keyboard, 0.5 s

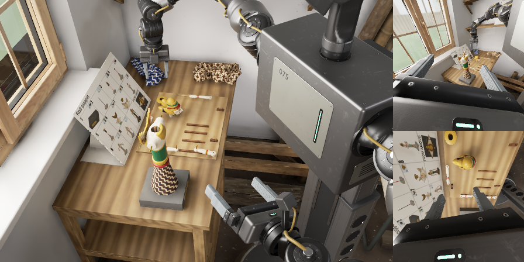R -203 928 1305, -2 100 -4, 100 2 8, 67. L 48 637 496, -50 7 86, 81 39 44, 110. Base. Camera 1941, -3 69 72, 100 5 0

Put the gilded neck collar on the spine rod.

R> a4 f92 w76 i10 q8 j1
